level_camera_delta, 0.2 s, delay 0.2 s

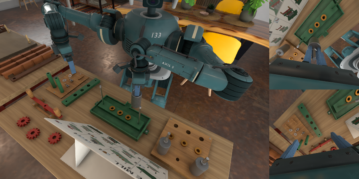R -303 448 593, 0 100 0, 56 0 -83, 110. L 32 468 445, 0 100 -1, 0 1 100, 16. Base. Camera 1475, 3 72 70, 100 -5 0

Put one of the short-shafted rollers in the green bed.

R500500501500500500500 L434515522501501500485 B500500500
